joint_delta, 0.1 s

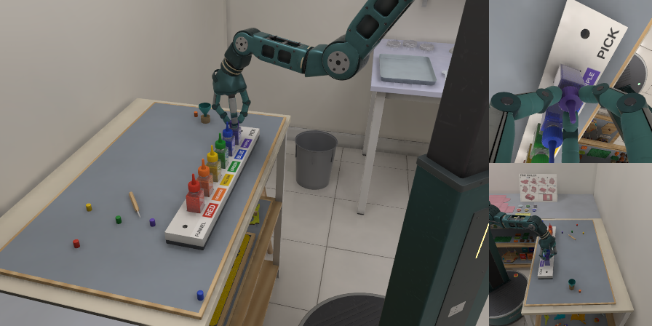R joints -32 23 73 6 -62 170, 479 258 114, -8 -7 -99, -75 -65 10, 22, tips 0 -20 152, 17 10 152, -16 9 152. Torso joints 824. Base. Camera -580 732 706, 76 -36 -54, -43 -90 -1

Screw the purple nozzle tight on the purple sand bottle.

R498505492496499502487t500501500i499499499m501499500
